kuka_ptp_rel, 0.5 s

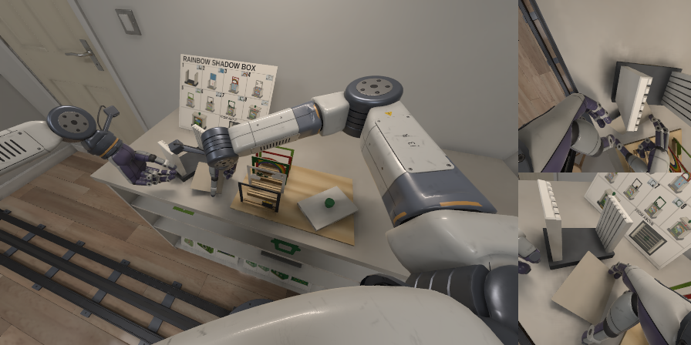R joints 96 21 -103 109 62 -76 113, 512 16 22, -11 22 -97, 96 -24 -16, 96, tips 20 -9 124, 23 119 114, 3 120 116, -9 33 67, -17 29 81. L joints 93 53 -94 96 118 -73 116, 527 140 93, -19 -90 -39, -10 -38 92, 19, tips 15 -30 125, 23 -64 126, 6 -64 126, -10 -40 66, -22 -39 59. Torso joints 582. Base. Camera 125 -21 472, 64 -18 -75, -26 -96 0

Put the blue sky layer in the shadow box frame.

L: PTP_REL {A1 -4.32, A2 -1.64, A3 -0.83, A4 -1.07, A5 -2.55, A6 3.92, A7 -1.09}
